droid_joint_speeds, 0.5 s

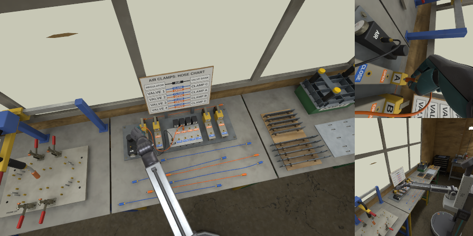R joints -17 91 311 -1 -35 -56, 977 261 145, 60 -35 -72, 53 85 3, 0, tips 16 40 122, 16 63 122, 7 33 70, -8 29 64, -17 31 57. Torso joints 633. Base. Camera 493 103 1165, 47 -7 -88, -19 -98 -2

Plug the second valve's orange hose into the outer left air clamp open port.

[-0.01, -0.07, -0.002, -0.03, 0.09, -0.08, 1.00, -0.001, -0.014, 0.008, -0.001, 0.012, 0.005, 0.000, 0.000, 0.005, -0.001, 0.002, 0.002, 0.000, 0.000, 0.005, 0.000, 0.000, 0.000, 0.000]
